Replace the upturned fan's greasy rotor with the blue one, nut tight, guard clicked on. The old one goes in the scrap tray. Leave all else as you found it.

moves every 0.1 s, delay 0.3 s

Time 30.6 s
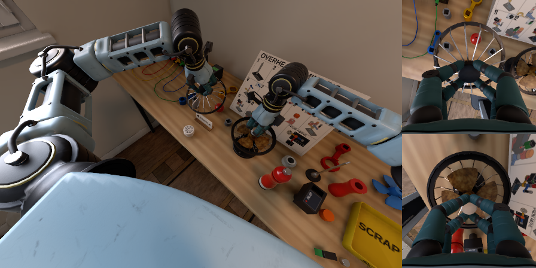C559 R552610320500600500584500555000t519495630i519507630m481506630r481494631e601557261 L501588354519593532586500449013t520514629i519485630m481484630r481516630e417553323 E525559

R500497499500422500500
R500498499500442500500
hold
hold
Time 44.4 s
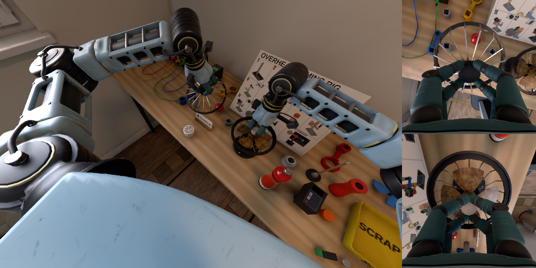C559 R551610320500600500439500421000t519496630i519506630m481503630r481496630e600562261 L501588354519593532586500449013t520514629i519485630m481484630r481516630e417553323 E525559

R501497499501418500500
R501497499501418500500
R501497499500418500500
R500497499500418500500
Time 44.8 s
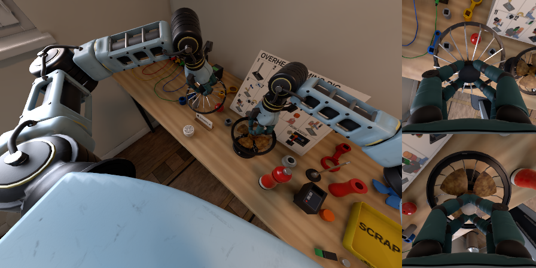C559 R551610320500600500524500403000t519496629i519506630m481503630r481496630e600560261 L501588354519593532586500449013t520514629i519485630m481484630r481516630e417553323 E525559

R500497499500418500500
R500497499501418500500
R500497499501417500500
R500497499500417500500
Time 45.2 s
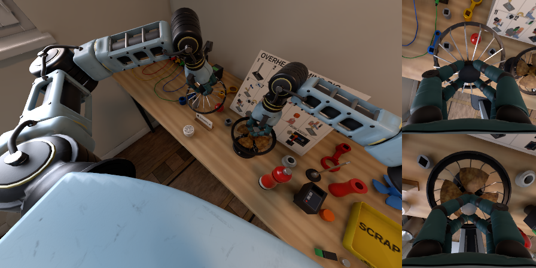C559 R552610320500600500591500458000t520496629i519506630m481503630r481496630e600559261 L501588354519593532586500449013t520514629i519485630m481484630r481516630e417553323 E525559

R500497499500418500500
R500497499500418500500
R500497499500418500500
R500497499500418500500
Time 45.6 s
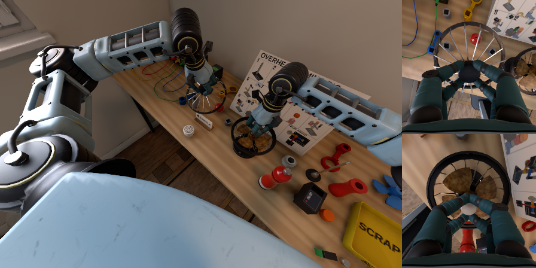C559 R551610320500600500589500545000t520496629i519506630m481503630r481496630e601557261 L501588354519593532586500449013t520514629i519485630m481484630r481516630e417553323 E525559

R500497499500418500500
R500497499500422500500
R500497498500442500500
hold
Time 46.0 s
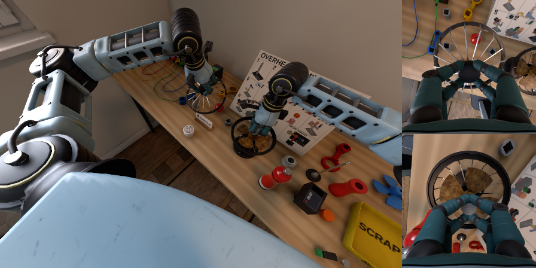C559 R552610320500600500532500595000t520496629i519505630m481503630r481496630e601556261 L501588354519593532586500449013t520514629i519485630m481484630r481516630e417553323 E525559

hold
R500497498500495500500
hold
hold
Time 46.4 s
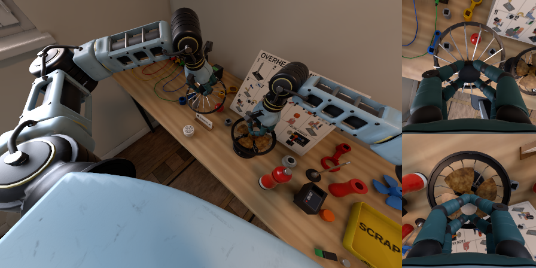C559 R552610320500600500454500589000t520496629i519505630m481503630r481496630e601556261 L501588354519593532586500449013t520514629i519485630m481484630r481516630e417553323 E525559

hold
hold
R500498498500504500500t499502499i500493496m500495497r500507496
R500499498500521500500t499494501i500503500m500505500r500496500
R500499498500541500500t499489501i500510501m500512501r500489501
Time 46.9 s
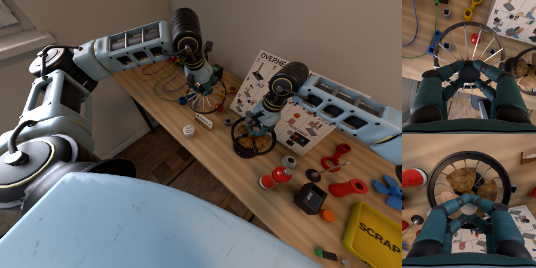C559 R551610320500600500450500587000t520496629i519506630m481503630r481496630e601556261 L501588354519593532586500449013t520514629i519485630m481484630r481516630e417553323 E525559

R500499499500560500500t499489501i500511501m500512501r500488501
R500500499500572500500t499490501i500510501m500511501r500488501
R500500499500579500500t500496500i500506500m500506500
R500500499500581500500t500499500i500501500m500501500r500498500
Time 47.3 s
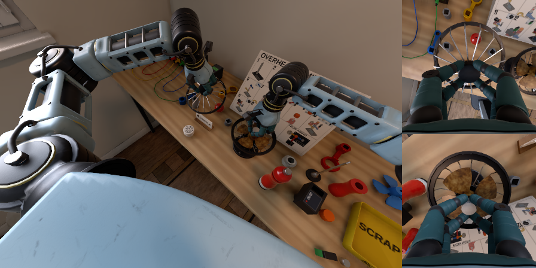C559 R552610320500600500474500596006t519489630i519510631m481510630r481490631e601556261 L501588354519593532586500449013t520514629i519485630m481484630r481516630e417553323 E525559

R500499499501582500500t500501500r500501500
R500499498501582500500t500501500
R500499498501582500500t500501500i500499500
R501500498500582500500r500501500
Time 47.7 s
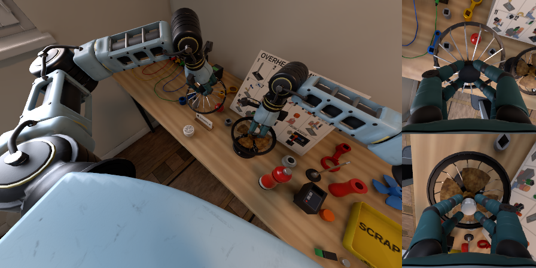C559 R552610320500600500554500584018t519483631i519517631m481517631r481482631e601557261 L501588354519593532586500449013t520514629i519485630m481484630r481516630e417553323 E525559

R501500499500582500500
R500500499500582500500
R500499499500582500500
R500499499500582500500
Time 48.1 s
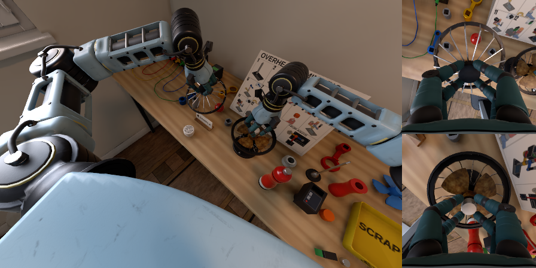C559 R552610320500600500599500510016t518484631i519516631m481516631r481484631e601558261 L501588354519593532586500449013t520514629i519485630m481484630r481516630e417553323 E525559

R500499499500582500500
R500500498500583500500
R500500498501583500500
R500500498501582500500
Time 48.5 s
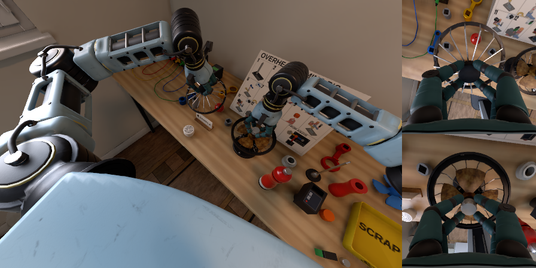C559 R552610320500600500578500437016t518484631i519516631m481516631r481484631e600559261 L501588354519593532586500449013t520514629i519485630m481484630r481516630e417553323 E525559

R500499499500582500500e499503500
R500499499500582500500
R500499499500582500500
R500500499500582500500
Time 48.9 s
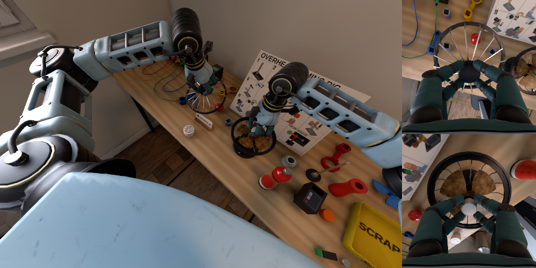C559 R552610320500600500488500401016t518484631i519516631m481516631r481484631e600561261 L501588354519593532586500449013t520514629i519485630m481484630r481516630e417553323 E525559

R500500499500582500500
R500500499500582500500
R500499499500582500500
R500499498501578501500
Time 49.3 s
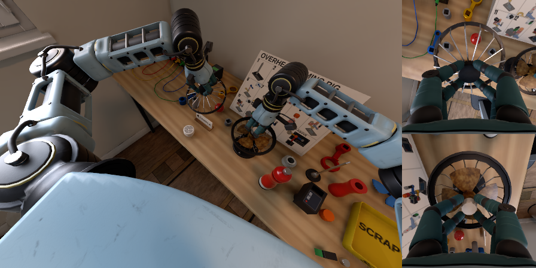C559 R552610320500600500421500438016t518484631i519516631m481516631r481484631e600562261 L501588354519593532586500449013t520514629i519485630m481484630r481516630e417553323 E525559

R501499498501558500500
hold
R501500499500514500500
R500500499
